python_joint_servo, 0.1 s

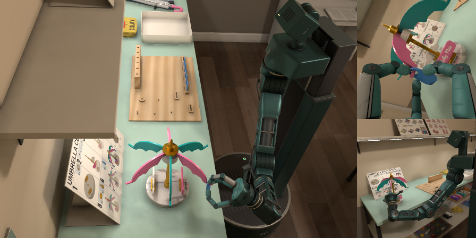R joints -64 45 65 -128 -87 -111, 499 329 161, 80 -59 -6, -4 4 -100, 29, tips 0 -23 135, 20 11 135, -20 12 136. Torso joints 453. Base. Camera 881 903 1183, -27 -64 -72, -94 32 7
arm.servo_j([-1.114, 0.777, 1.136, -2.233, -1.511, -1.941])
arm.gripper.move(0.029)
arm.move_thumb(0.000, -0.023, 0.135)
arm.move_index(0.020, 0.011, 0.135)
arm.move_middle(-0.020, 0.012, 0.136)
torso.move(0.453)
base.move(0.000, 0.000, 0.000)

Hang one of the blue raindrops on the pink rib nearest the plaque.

arm.servo_j([-1.113, 0.778, 1.136, -2.232, -1.511, -1.941])
arm.gripper.move(0.014)
arm.move_index(0.017, 0.010, 0.134)
arm.move_middle(-0.018, 0.010, 0.134)
